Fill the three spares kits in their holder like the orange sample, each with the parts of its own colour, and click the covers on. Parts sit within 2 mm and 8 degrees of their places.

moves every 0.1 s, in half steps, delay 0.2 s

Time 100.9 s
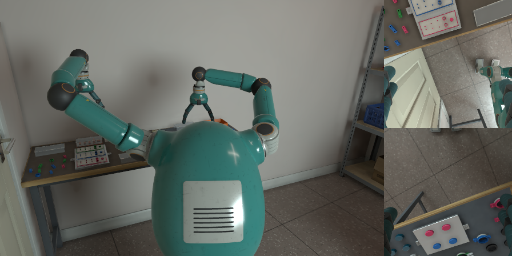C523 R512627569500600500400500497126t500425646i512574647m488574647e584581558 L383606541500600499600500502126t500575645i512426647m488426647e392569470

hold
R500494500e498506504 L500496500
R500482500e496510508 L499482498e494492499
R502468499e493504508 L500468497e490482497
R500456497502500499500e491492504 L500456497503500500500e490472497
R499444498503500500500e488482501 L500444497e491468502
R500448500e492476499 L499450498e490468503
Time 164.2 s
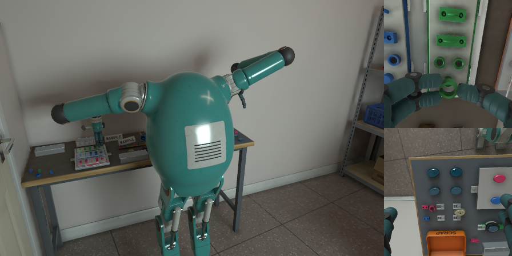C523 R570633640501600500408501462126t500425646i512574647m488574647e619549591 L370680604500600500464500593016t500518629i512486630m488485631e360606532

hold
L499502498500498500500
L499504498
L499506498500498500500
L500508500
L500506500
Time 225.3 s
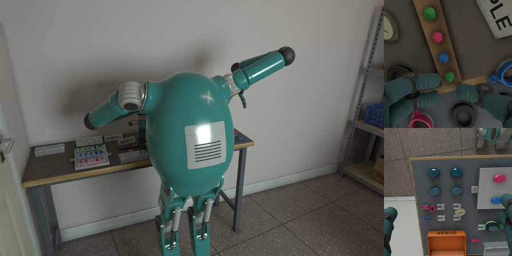C523 R570632640501600500408501462126t500425646i512574647m488574647e620549590 L432682618500600500497500600017t500517629i512483630m488483631e381627566

L500512500
L500512500
L500510500
L500510500
L500508500
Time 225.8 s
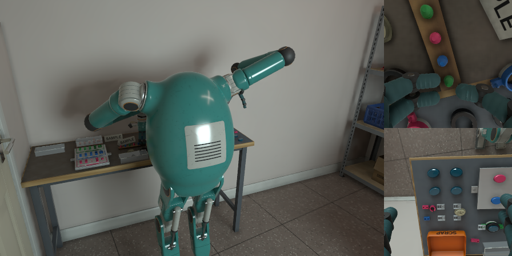C523 R570632640501600500408501462126t500425646i512574647m488574647e620549590 L432685619500600500498500600017t500517629i512483630m488483631e381629565

L500506500
L500506500
L500508500
L500500500i500500501
Lt500501501
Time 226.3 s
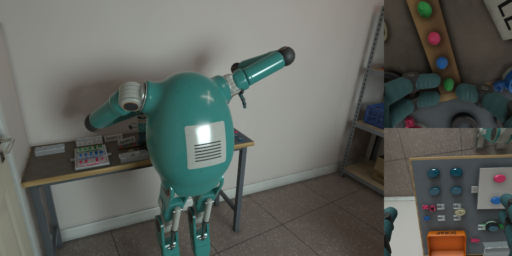C523 R570632640501600500408501462126t500425646i512574647m488574647e620549590 L432687619500600500497500600017t500517629i512483630m488483631e381629565

hold
Li500500501
hold
Li500500501
hold
L500500500
Lt500495500i500505500m500505500
hold
L498500501i500505500m500505500
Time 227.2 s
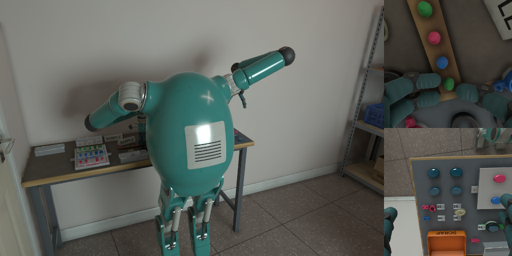C523 R570632640501600500408501462126t500425646i512574647m488574647e620549590 L432686619500600500497500600017t500518630i512484631m488483631e381629565

Lt500496500i500505500m500500499
L500500500i500505500m500499500
Lt500501500i500501500m500501500
Lt500501499i500501499m500502500
hold
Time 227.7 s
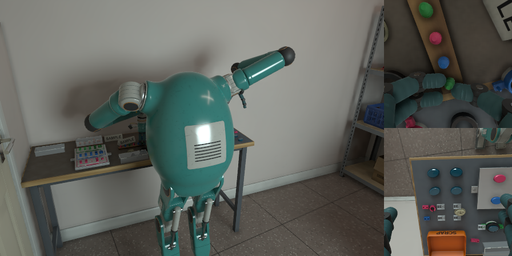C523 R570632640501600500408501462126t500425646i512574647m488574647e620549590 L432686619500600500497500600007t500512630i512490631m488487630e381629565

L500498500t500498498m500503499
L500492500t500498499
L500484500
L500478500
L500478500i500502499
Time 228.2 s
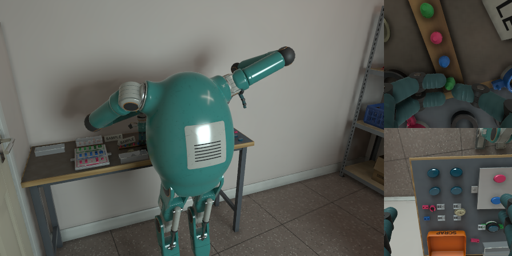C523 R570632640501600500408501462126t500425646i512574647m488574647e620549590 L432685619500600500498500600006t500513629i512490631m488490630e381629565

L500482500
L500488500
hold
hold
hold
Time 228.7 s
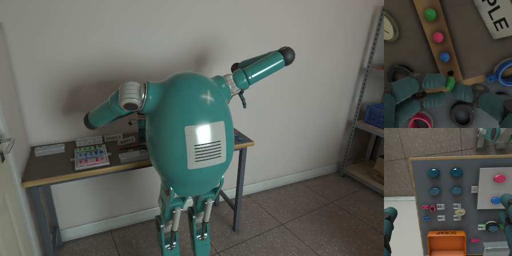C523 R570632640501600500408501462126t500425646i512574647m488574647e620549590 L432680619500600500497500600005t500513629i512490630m488491630e380627566

L495488498500502500500
L485476495500504500500
L462472491500508500500
L439474488500512500500
L420478482500516500500
L410486480500520500500
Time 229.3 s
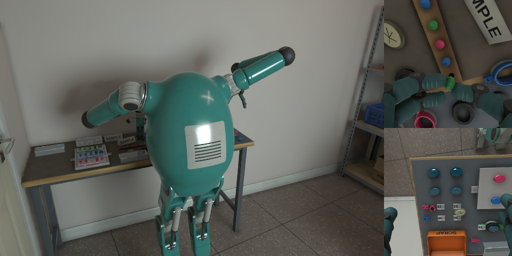C523 R570633640501600500408501462126t500425646i512574647m488574647e620549590 L428676618500600500501500600005t500513629i512490630m488491630e377624564

L405492478498522501500
L406496479498522501500
L406498479500522500500
L406500479500524500500
L405502478500524500500
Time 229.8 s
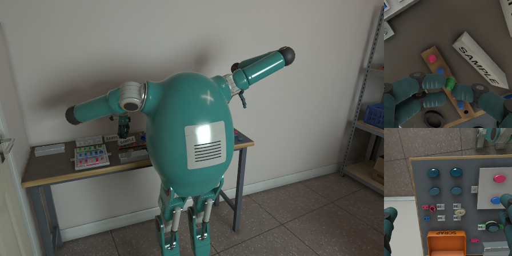C523 R570632640501600500408501462126t500425646i512574647m488574647e620549590 L404673612500600499519501598005t500513629i512490630m488491630e365613550

L404504480500522500500
L406506479500520500500
L410508480501520502500
L424516483501516502500
L441520487500510500500
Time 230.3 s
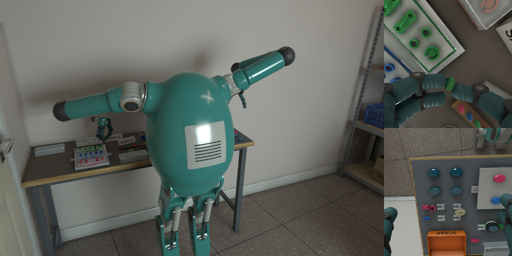C523 R570632640501600500408501462126t500425646i512574647m488574647e620549590 L377673607501600500539500592005t500513629i512490630m488491630e360604536

L467522492500506500500
L486520497
L497514499
hold
hold
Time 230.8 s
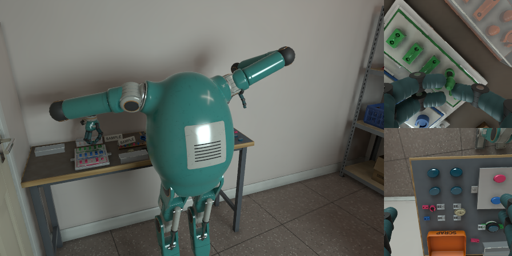C523 R570632640501600500408501462126t500425646i512574647m488574647e620549590 L364678603500600500548500588005t500513629i512490630m488491630e359603531

hold
L501504502
L501508502
L500508500
L500508500
L500510500
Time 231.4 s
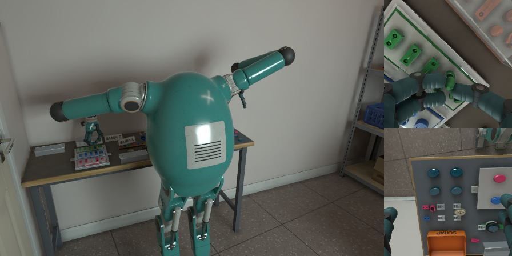C523 R570632640501600500408501462126t500425646i512574647m488574647e620549590 L364680604500600500548500588005t500513629i512490630m488491630e359603532

L500510500
L500510500
L500508500
L500506500
hold
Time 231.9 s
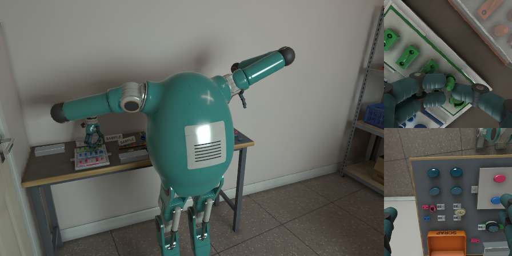C523 R570632640501600500408501462126t500425646i512574647m488574647e620549590 L364682604500600500547500588005t500513629i512490630m488491630e360605532

hold
hold
hold
hold
hold
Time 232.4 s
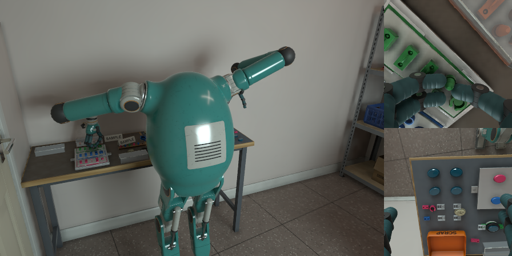C523 R570632640501600500408501462126t500425646i512574647m488574647e620549590 L364683604500600500547500588005t500513629i512490630m488491630e360605532

Li500501500
Lt500500499i500501500
Lt500502500i500498500m500498500
Lt500503500i500497500m500497500
hold
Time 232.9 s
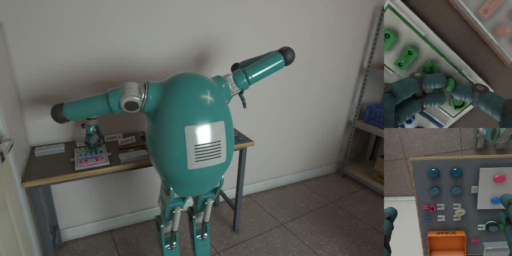C523 R570633640501600500408501462126t500425646i512574647m488574647e620549590 L364683604500600500547500588005t500513629i512490630m488491630e360605532

hold
Lt500499500
Lt500499500
L500492500
L502476499i500498501
L516464502500498500500t500503500i500496500m500496500
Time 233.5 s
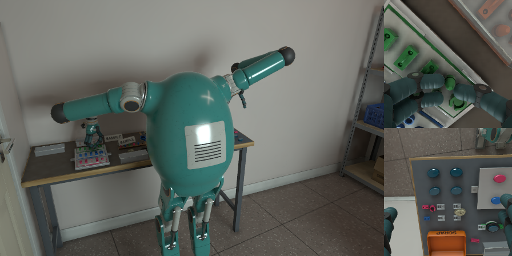C523 R570632640501600500408501462126t500425646i512574647m488574647e620549590 L364683604500600500547500588010t500515629i512488630m488488630e360605532

L543460506500492500500
L574466512500486500500m500497501
L593478517500482500500m500498501
L604490517499480498500
L605496516499478498500
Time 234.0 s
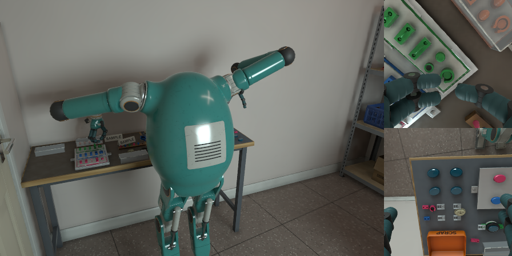C523 R570632640501600500408501462126t500425646i512574647m488574647e620549590 L373674605500600500542500591016t500517629i512484630m488485630e359603533

L605502516500476500500t500500501
L605506516500478500500
L597512515500482500500
L577518515499486498500
L551524510499490498500
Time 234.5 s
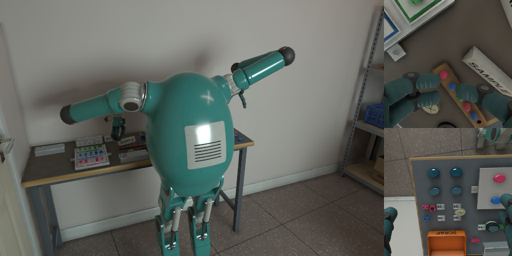C523 R570632640501600500408501462126t500425646i512574647m488574647e620549590 L402674609500600500523500597017t500517630i512484630m488484631e364612546

L523526504
L506520500
hold
hold
L500502500
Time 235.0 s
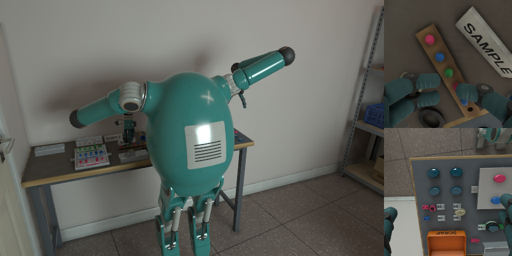C523 R570632640501600500408501462126t500425646i512574647m488574647e620549590 L414679612500600499516500599017t500517630i512484630m488484631e369620553

hold
L500502500
L500504500500498500500
L500508500
L500510500
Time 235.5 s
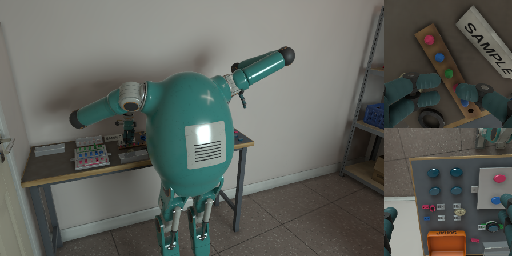C523 R570632640501600500408501462126t500425646i512574647m488574647e620549590 L414680612500600500516500599017t500517630i512484630m488484631e369620553

L500508500
L500508500
L501510502
L501510502
L498510501
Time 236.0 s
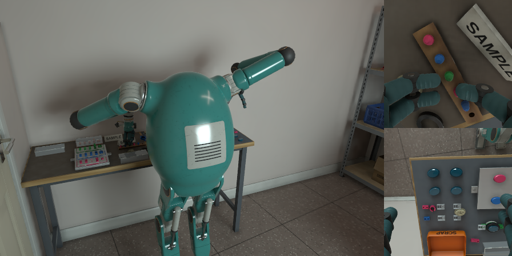C523 R570632640501600500408501462126t500425646i512574647m488574647e620549590 L414682611500600499515500599017t500517630i512484630m488484631e370621552

L498512501
L500512500
L502512499
L500510500
L499508498
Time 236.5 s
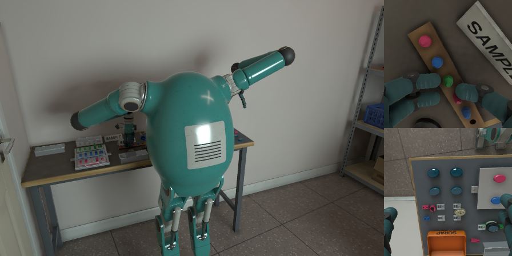C523 R570632640501600500408501462126t500425646i512574647m488574647e620549590 L414685612500600500515500599017t500517630i512484630m488484631e370622552

L499508498
L500500500
Li500500501
Lt500501500
hold
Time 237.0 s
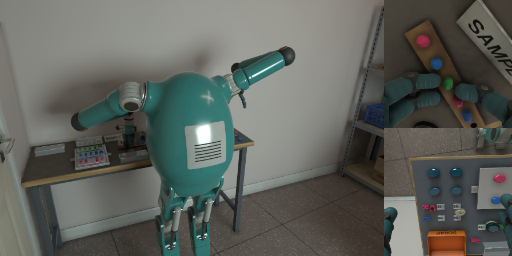C523 R570633640501600500408501462126t500425646i512574647m488574647e620549590 L414686612500600500515500599016t500517629i512484630m488484631e371623552

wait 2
L499500498
L499498498t500496500i500504500m500504500
Lt500495500i500505500m500505500
Lt500495500i500505500m500505500
Lt500496500i500505500m500505500
Lt500497500i500505500m500505500
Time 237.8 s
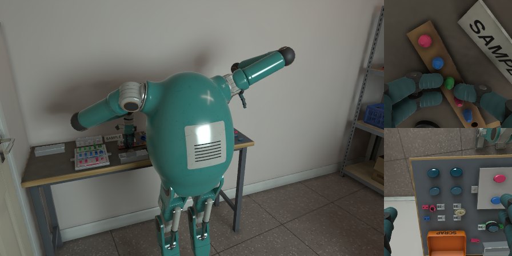C523 R570632640501600500408501462126t500425646i512574647m488574647e620549590 L414686611500600500515500599010t500514629i512487631m488487631e371623552

Lt500499500i500502500m500505500
Lt500502500i500499500m500505500
Lt500500499i500502499m500500499
Lt500499499m500499499
L500496500t500497499i500503499m500499499
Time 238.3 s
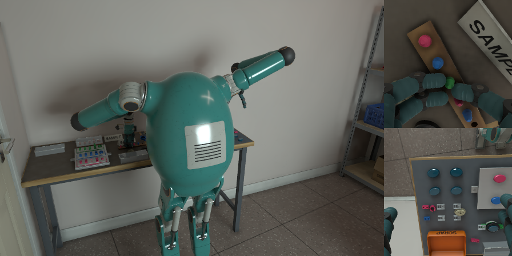C523 R570632640501600500408501462126t500425646i512574647m488574647e620549590 L414686611500600500515500599005t500513630i512489631m488494631e371623552

L500488500
L500480500
L500478500
L500480500
L501484502
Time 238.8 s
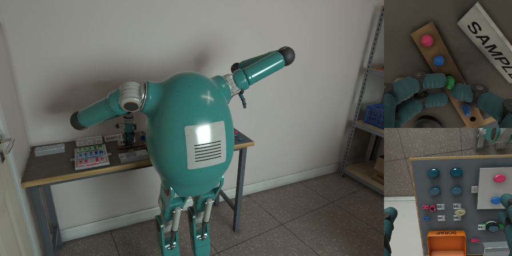C523 R570632640501600500408501462126t500425646i512574647m488574647e620549590 L414683611500600500515500599003t500512629i512490631m488493630e370622552

hold
L500498500
hold
hold
L495486498500506500500
L483474494500516500500
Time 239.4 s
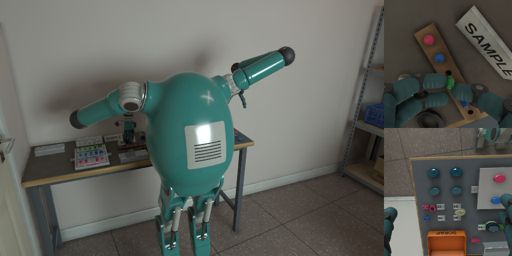C523 R570632640501600500408501462126t500425646i512574647m488574647e620549590 L414680612500600500515500599003t500512629i512490631m488493630e369620553

L459470488500530500500
L436472480500544500500
L417480475500558500500
L408490474500566500500
L405496473500572500500
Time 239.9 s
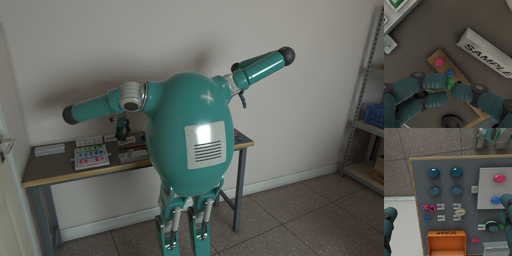C523 R570632640501600500408501462126t500425646i512574647m488574647e620549590 L403674608500600500541500591003t500512629i512490631m488493630e364613547

L405498473501574502500
L405504471501574502500
L407508472500570500500
L419514476498556501500
L437520482501540502500
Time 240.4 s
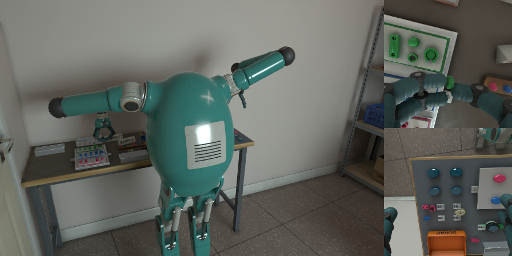C523 R570633640501600500408501462126t500425646i512574647m488574647e620549590 L377673601500600500589499546003t500512629i512490631m488493630e358599532

L463526489500524500500
L486524497500512500500
L498516501
hold
hold
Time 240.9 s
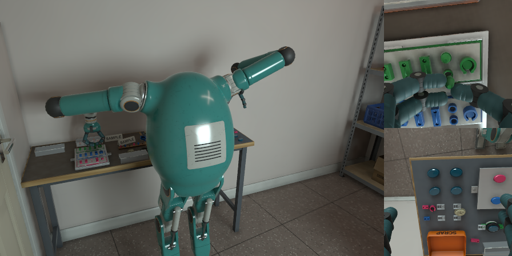C523 R570632640501600500408501462126t500425646i512574647m488574647e620549590 L366679597501600500598499520003t500512629i512490631m488493630e358597527

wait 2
L499504498
L499506498
L499506498
L500506500
L500508500
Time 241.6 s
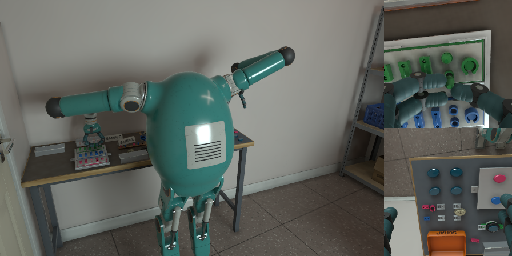C523 R570632640501600500408501462126t500425646i512574647m488574647e620549590 L365680597500600500598500520003t500512629i512490631m488493630e358597527

L500510500
L500510500
L500508500
hold
hold
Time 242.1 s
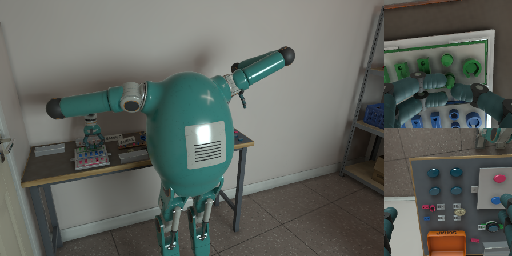C523 R570632640501600500408501462126t500425646i512574647m488574647e620549590 L365682597501600500598499520003t500512629i512490631m488493630e358599527

hold
hold
Lt500499500i500503498
hold
hold
hold
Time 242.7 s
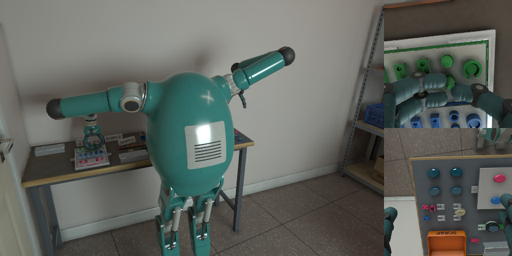C523 R570633640501600500408501462126t500425646i512574647m488574647e620549590 L365683597500600500598499520003t500512629i512490631m488493630e358599527

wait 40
Li500502499
hold
hold
hold
hold
hold
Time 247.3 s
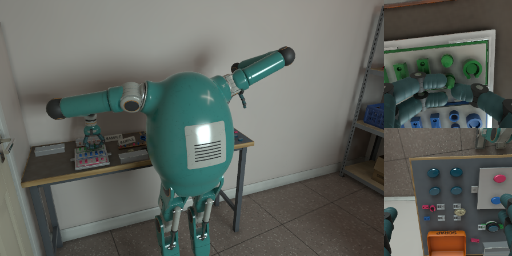C523 R570632640501600500408501462126t500425646i512574647m488574647e620549590 L365683597500600500598500520003t500512629i512490631m488493630e358599527

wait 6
Li500501500
Lt500499500
Lt500501500i500499500m500499500
Lt500503500i500498500m500497500
Lt500504500i500497500m500496500
hold
Lt500501500i500498500m500496500
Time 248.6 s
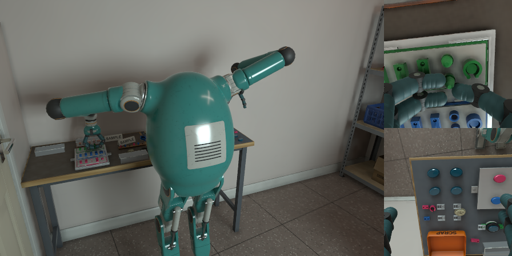C523 R570633640501600500408501462126t500425646i512574647m488574647e620549590 L365683597500600500598500520007t500514629i512489631m488491630e358599527

hold
hold
hold
L500498500
L503484501
L508468503500494500500t500502500i500497500m500497501
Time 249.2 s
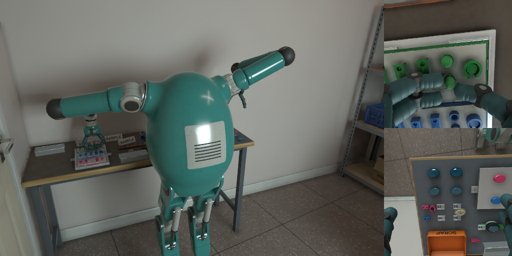C523 R570632640501600500408501462126t500425646i512574647m488574647e620549590 L365683597500600500598500520012t500516629i512487631m488487630e358599527

L534462510500480500500
L564466520500464500500
L587476528500448500500
L597486532500436500500
L599494532499430498500
